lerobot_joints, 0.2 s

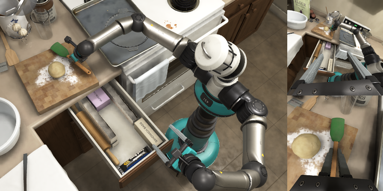R joints 120 74 -125 76 67 -80 -98, 414 -601 261, 13 -52 -84, -98 -20 -2, 15. L joints 106 41 -67 70 -36 91 -18, 415 66 549, -13 -86 -49, -89 -12 44, 80. Torso joints 208. Camera 744 295 1585, -32 -34 -88, -78 63 4
{"right_j1.pos": 120.2, "right_j2.pos": 73.9, "right_j3.pos": -124.8, "right_j4.pos": 76.3, "right_j5.pos": 67.2, "right_j6.pos": -79.6, "right_j7.pos": -97.8, "right_grip.pos": 19, "left_j1.pos": 106.2, "left_j2.pos": 41.3, "left_j3.pos": -66.9, "left_j4.pos": 70.1, "left_j5.pos": -36.1, "left_j6.pos": 90.6, "left_j7.pos": -18.0, "left_grip.pos": 100, "t1.pos": 207.8}

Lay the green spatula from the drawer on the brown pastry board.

{"right_j1.pos": 120.1, "right_j2.pos": 74.0, "right_j3.pos": -124.7, "right_j4.pos": 77.6, "right_j5.pos": 66.8, "right_j6.pos": -80.1, "right_j7.pos": -96.7, "right_grip.pos": 0, "left_j1.pos": 106.1, "left_j2.pos": 41.3, "left_j3.pos": -66.9, "left_j4.pos": 70.1, "left_j5.pos": -36.1, "left_j6.pos": 90.6, "left_j7.pos": -18.0, "left_grip.pos": 100, "t1.pos": 207.8}
